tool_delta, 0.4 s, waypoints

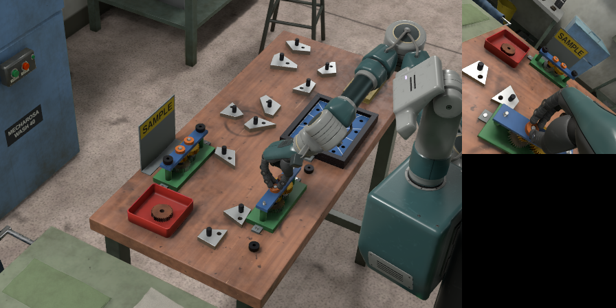R 149 1254 1368, 1 100 -2, -85 1 52, 7, tips 15 36 124, 23 57 126, 6 58 125, -10 40 66, -21 39 60. Base. Camera 1347, 2 65 76, 100 -3 0

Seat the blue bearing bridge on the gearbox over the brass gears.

R500499507500499500501t500500500i501501500m500500500r500500500l500500500 B500500500
